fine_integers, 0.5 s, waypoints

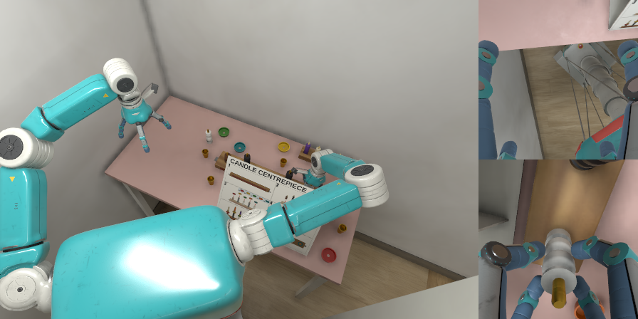R 277 -606 97, 0 0 -100, 35 -94 0, 37, tips 0 -25 123, 25 0 123, 0 25 123, -25 0 123. L 419 -23 485, 0 0 -100, 0 -100 0, 126, tips 0 73 123, 73 0 123, 0 -73 123, -73 0 123. Base. Camera -189 -175 1177, 53 -13 -84, -24 -97 0
27701,-60598,9707,-30919,-5516,-27,3658,0,-2483,12303,2484,0,12271,0,2515,12287,-2464,0,12294,41885,-2325,48467,31414,4,-10,12610,0,7273,12311,7279,0,12309,0,-7279,12309,-7281,0,12308,0,0,0

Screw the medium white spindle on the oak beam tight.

27737,-60617,9664,-23851,-20396,-18,3799,0,-2500,12329,2487,0,12275,0,2502,12303,-2581,0,12325,41887,-2330,48459,31414,5,1,12610,0,7273,12311,7279,0,12309,0,-7279,12309,-7281,0,12308,-30,0,2
